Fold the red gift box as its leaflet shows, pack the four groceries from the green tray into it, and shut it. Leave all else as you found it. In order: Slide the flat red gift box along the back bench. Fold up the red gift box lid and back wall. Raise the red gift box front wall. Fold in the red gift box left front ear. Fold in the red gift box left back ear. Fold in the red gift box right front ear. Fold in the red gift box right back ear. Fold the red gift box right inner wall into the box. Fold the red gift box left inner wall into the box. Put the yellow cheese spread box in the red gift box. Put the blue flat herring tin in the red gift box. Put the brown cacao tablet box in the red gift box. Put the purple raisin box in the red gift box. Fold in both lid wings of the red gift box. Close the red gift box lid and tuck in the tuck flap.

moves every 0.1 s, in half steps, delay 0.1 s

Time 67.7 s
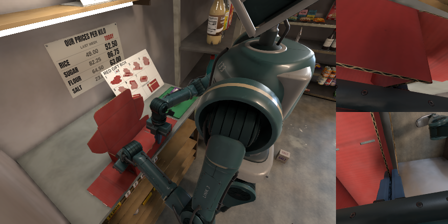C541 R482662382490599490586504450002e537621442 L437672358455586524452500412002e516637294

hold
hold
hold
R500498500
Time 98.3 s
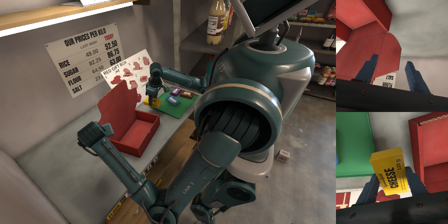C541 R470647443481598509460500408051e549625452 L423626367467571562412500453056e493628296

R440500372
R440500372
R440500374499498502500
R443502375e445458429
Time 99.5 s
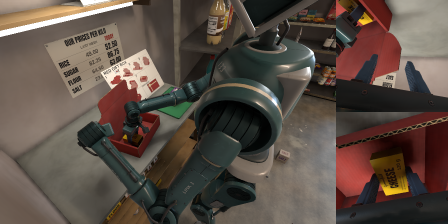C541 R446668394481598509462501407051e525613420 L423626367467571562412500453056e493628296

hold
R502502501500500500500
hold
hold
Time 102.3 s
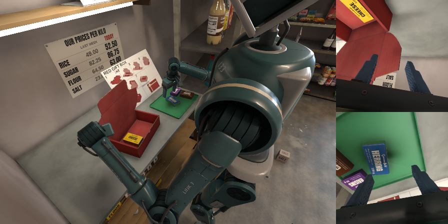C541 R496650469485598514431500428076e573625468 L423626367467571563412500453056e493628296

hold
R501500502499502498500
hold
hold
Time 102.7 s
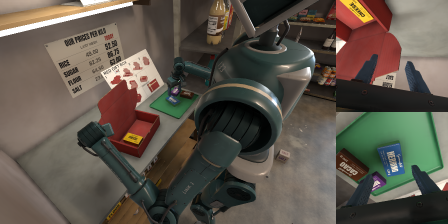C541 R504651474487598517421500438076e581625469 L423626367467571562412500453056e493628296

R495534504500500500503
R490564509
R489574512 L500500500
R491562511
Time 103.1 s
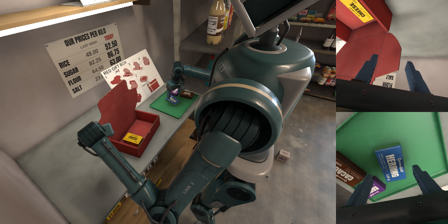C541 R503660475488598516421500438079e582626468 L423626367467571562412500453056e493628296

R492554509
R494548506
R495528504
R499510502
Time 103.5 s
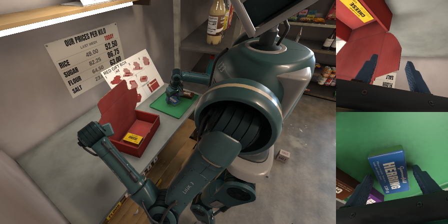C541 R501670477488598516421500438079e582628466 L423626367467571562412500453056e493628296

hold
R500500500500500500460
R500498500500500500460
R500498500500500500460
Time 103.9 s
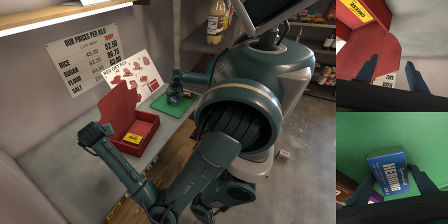C541 R501671477487598516421500438069e582628465 L423626367467571562412500453056e493628296

R500500500500500500460
R500500500500500500460
R500500500500500500490
R500500500500500500490
R500500500500500500490
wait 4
R503456495
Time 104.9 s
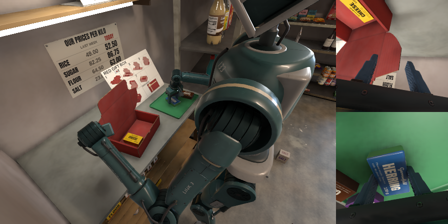C541 R501671477487598516421500438057e582628465 L423626367467571562412500453056e493628296

R501412489
R488398481501492502500
R469414468500482500500
R435438447499468498500
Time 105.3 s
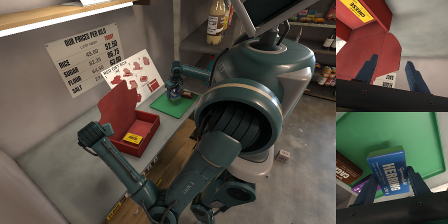C541 R500655474486598516424500435057e580626468 L423626367467571562412500453056e493628296

R407462430499456498500
R397480417500454500500
R398484408501458502500
R409492394501468502500
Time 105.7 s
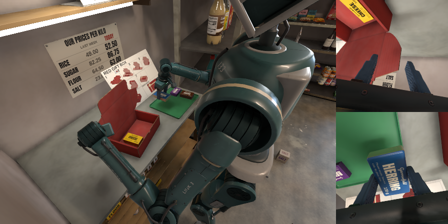C541 R482648459483598512446501416057e562623466 L423626367467571562412500453056e493628296

R421498386500478500500
R429502378498486501500
R435504376498490501500
R440508378501494502500
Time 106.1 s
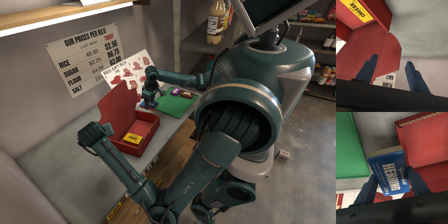C541 R467648439482598509458501409057e544621454 L423626367467571562412500453056e493628296

R444514385501494502500
R457534415
R473562448498498501500
R490586480e507512483
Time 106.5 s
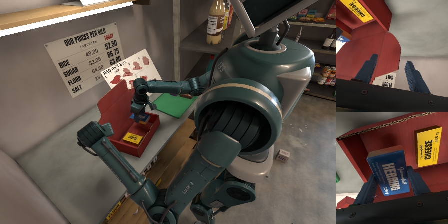C541 R455653415481598509462501407057e533618439 L423626367467571562412500453056e493628296

R499592496
R503576503
R503550503
R501524502
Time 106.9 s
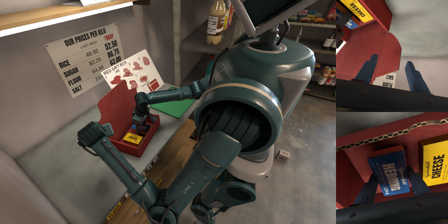C541 R454669413481598508462500407057e535621435 L423626367467571562412500453056e493628296

hold
hold
hold
R501504502500500500513
hold
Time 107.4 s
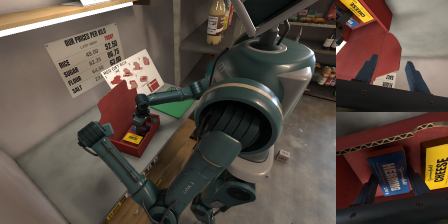C541 R454671413481598508463500407057e535621435 L423626367467571562412500453056e493628296

hold
hold
R500476500
R500430500
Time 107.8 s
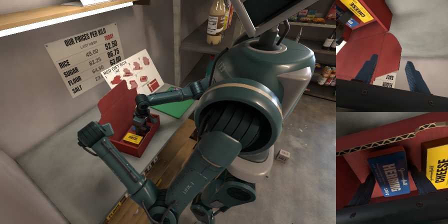C541 R454671413481598508463500407070e535622435 L423626367467571562412500453056e493628296

R502400506
R509398516
R522424544
R539454580
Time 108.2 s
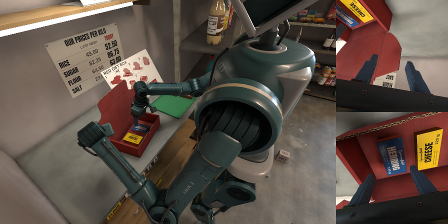C541 R455652416480598508463500407070e533619438 L423626367467571562412500453056e493628296

R555480611
R562490621500502500500e564512585
R564494619
R569494617
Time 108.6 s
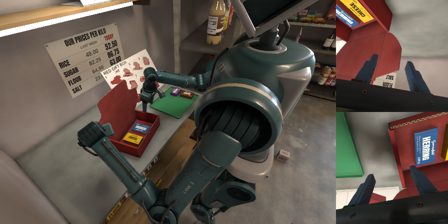C541 R467648438480598508462500408070e542621452 L423626367467571562412500453056e493628296

R577496608499502498506
R584500598
R592502589502504499500
R602504580502504499500
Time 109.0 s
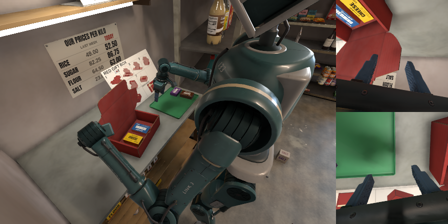C541 R481647457481598508461500408076e559622466 L423626367467571563412500453056e493628296

R606506574500504500500
R607506570500504500500
R609506569500506500500
R609506569
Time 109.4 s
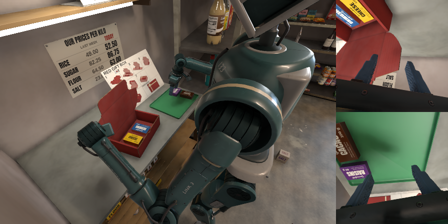C541 R505648475480598509458500409076e583620475 L423626367467571563412500453056e493628296

R609506569501504498500
R607506568501504498500
R584504554
R542500527500502500500
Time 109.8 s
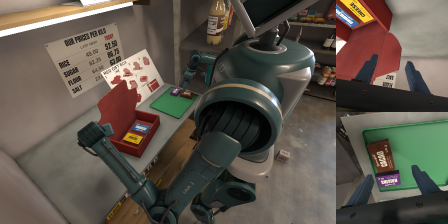C541 R528649489481598510455500411076e609611479 L423626367467571563412500453056e493628296

hold
hold
hold
R497534503
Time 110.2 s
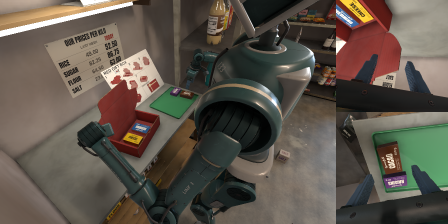C541 R531649491481598510455500411076e615608479 L423626367467571562412500453056e493628296

R492566509
R492576509
R492564507500502500500
R491554505
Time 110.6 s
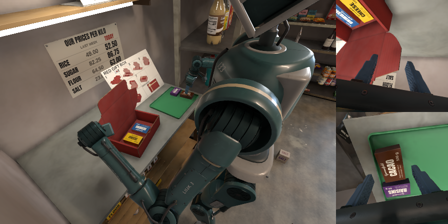C541 R529661492482598509455500411076e614611477 L423626367467571562412500453056e493628296

R491546505
R495528504
hold
R500500500
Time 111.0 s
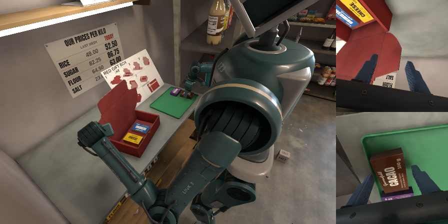C541 R528669493482598510454500411076e612615474 L423626367467571562412500453056e493628296

R500500500500500500460
R500500500500500500460
R500500500500500500460
R500500500500500500460
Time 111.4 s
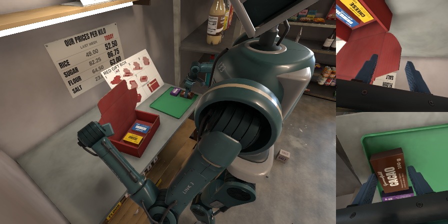C541 R528669493482598510454500411057e612615474 L423626367467571562412500453056e493628296

R500500500500500500460
R500500500500500500490
R500500500500500500490
R500500500502500499490
hold
R500500500500500500500
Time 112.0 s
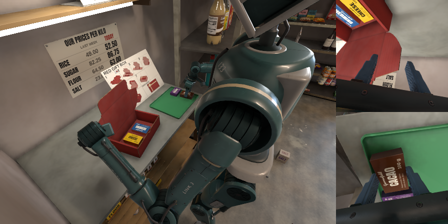C541 R528669493482598510454500411054e612615474 L423626367467571562412500453056e493628296

hold
hold
hold
R503454497
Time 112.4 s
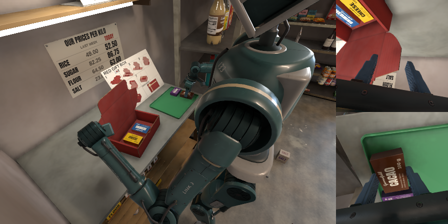C541 R528669493482598510454500411054e612615474 L423626367467571562412500453056e493628296

R504412493
R493402483
R470422471500498500500
R435448453
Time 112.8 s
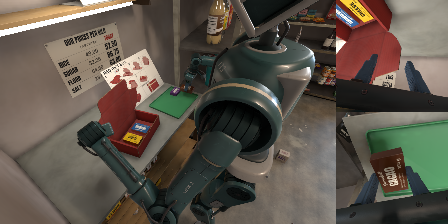C541 R527654490482598510454501411054e612611478 L423626367467571562412500453056e493628296

R407474436498496501500
R390488427498494501500
R385492425500494500500
R382494423500494500500
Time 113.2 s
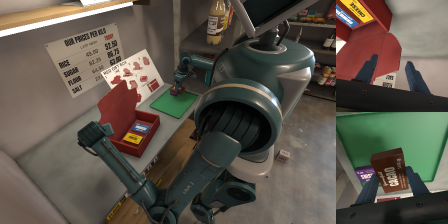C541 R508648477482598509457500410054e592617478 L423626367467571562412500453056e493628296

R383494419
R386494416499496502500
R396496413501496502500
R407498403500496500500
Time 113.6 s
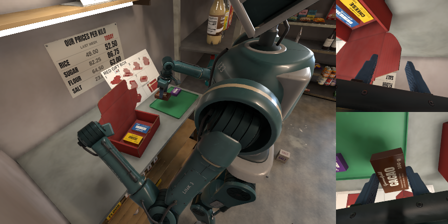C541 R486647463482598509460500409054e565621470 L423626367467571562412500453056e493628296

R418498391
R431500383499498502500
R437502377499498502500
R440502374
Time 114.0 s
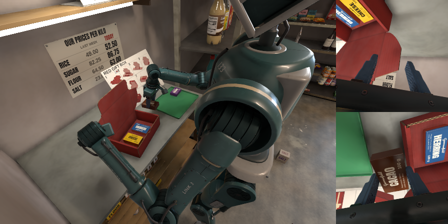C541 R467647438481598508462501408054e546620457 L423626367467571562412500453056e493628296

R440500374
R442500371
R443502375500498500500
R448510386
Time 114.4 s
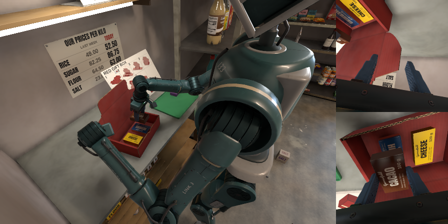C541 R455647411481598509462501408054e531617439 L423626367467571562412500453056e493628296

R455524401e460460431
R470552438e480476462
R486574475e499500482
R497572497e508514493
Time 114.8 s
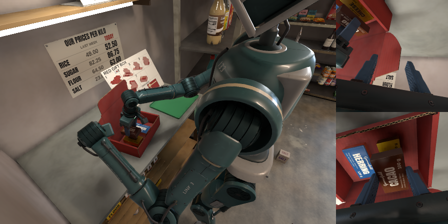C541 R446654394481598509463502407054e523609424 L423626367467571562412500453056e493627296

R502550499
R502524501
hold
hold
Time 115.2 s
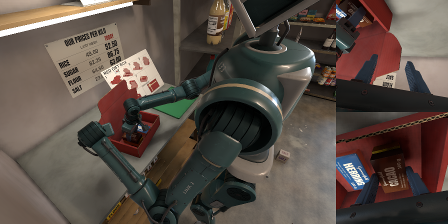C541 R446662394480598508463500407054e524611423 L423625367467571562412500453056e493628296

hold
R501508502499500498514
hold
hold
hold
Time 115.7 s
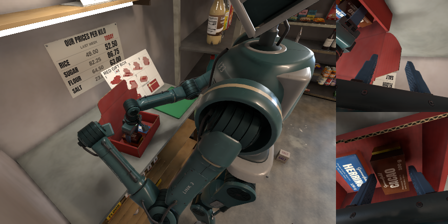C541 R446663394481598508463501407068e524611423 L423626367467571562412500453056e493628296

R501476504
R502434508
R513418529500504500500
R531436566500508500500
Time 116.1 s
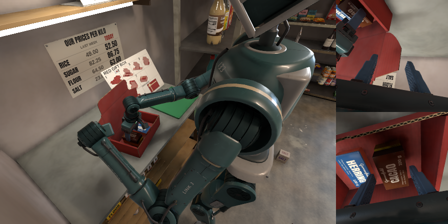C541 R447658395481598508463501407068e523611424 L423626367467571562412500453056e493628296

R548470600500512500500
R556488621500514500500
R561494630500516500500
R563496631500516500500e566520591
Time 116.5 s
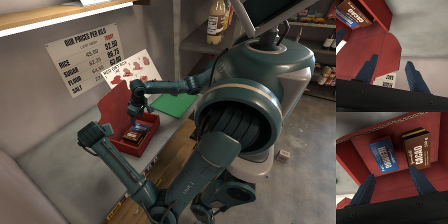C541 R453648409481598509457500410068e530616439 L423626367467571563412500453056e493628296

R563496631499516498500e566514586
R564496633501516498500e568510579
R562498627502524499508e568508565
R564500625502536499500e567506555
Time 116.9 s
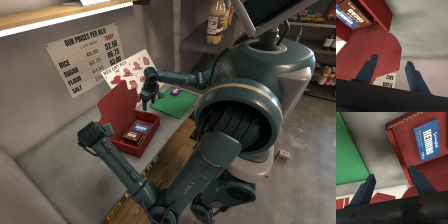C541 R468647439482598511446500416068e544619457 L423626367467571562412501453056e493628296

R566502618500552500500e564506543
R568506611500566500500
R568508607500578500500
R570510604499588498500
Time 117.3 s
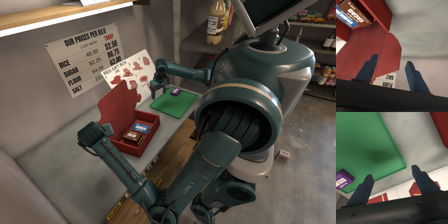C541 R480647461486598516425500434076e558621466 L423626367467571562412500453056e493628296

R570510600499592498500
R572512597502594499500
R572512597502596499500
R572510597502596499500
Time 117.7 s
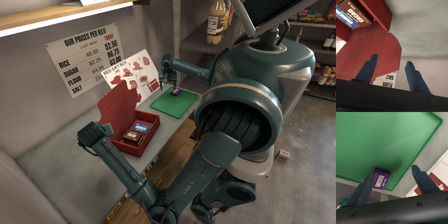C541 R496650485500598521400500501076e566623468 L423626367467571562412500453056e493628296

R554508573500574500500e514494512
R528504537500538500500
hold
hold
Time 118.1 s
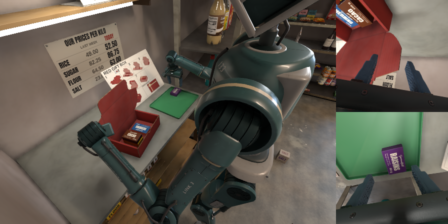C541 R507651501510598518414500550076e569622470 L423626367467571562412500453056e493628296

hold
hold
hold
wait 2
R498532507500500500497
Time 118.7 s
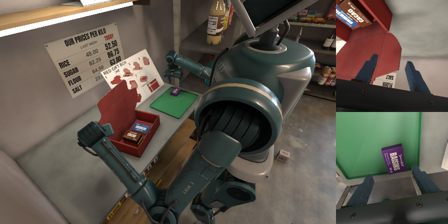C541 R507651500510598518413500550076e569622470 L423626367467571562412500453056e493628296

R498562515
R501574516
R502564514
R503556510
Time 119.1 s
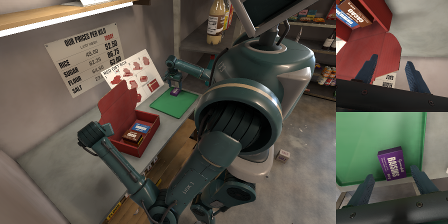C541 R507660502511598518413500550073e570624468 L423626367467571562412500453056e493628296

R505546509
R504528505
hold
R500500500
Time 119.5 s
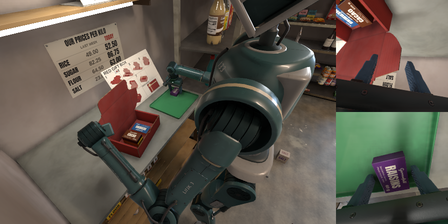C541 R507671504511598518413500550073e571625467 L423626367467571562412500453056e493628296

R500500500500500500460
R501500502500500500460
R500500500500500500460
R500498500500500500460
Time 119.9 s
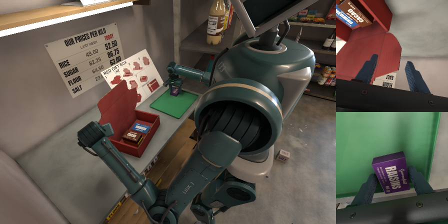C541 R508671504510598518413500550059e571625467 L423626367467571562412500453056e493628296

R500498500500500500490
R500498500500500500490
R500500500500500500490
hold
R500500500
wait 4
R496454495
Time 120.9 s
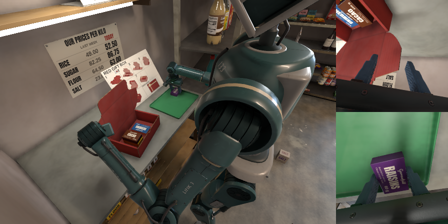C541 R508671504510598518413500550053e571625467 L423626367467571562412500453056e493628296

R492412488500496500500e493482519
R482398476502484499500e488478521
R473420458500466500500e483484514
R452446431500440500500e480492502
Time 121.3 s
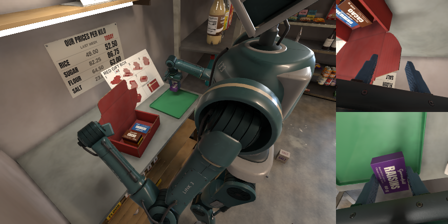C541 R506657502509598519411500546053e570623470 L423626367467571562412500453056e493627296

R436468407499416498500e476496497
R427484393499402498500e470496492
R424488389500398500500e466494492
R423490386498398501500e461492489
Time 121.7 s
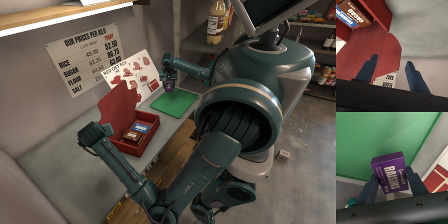C541 R494649484499598522400501493053e565621469 L423626367467571562412500453056e493628296

R424490383498402501500e452490486
R426492381500416500500e445490477
R429496378500430500500
R433500376498450501500
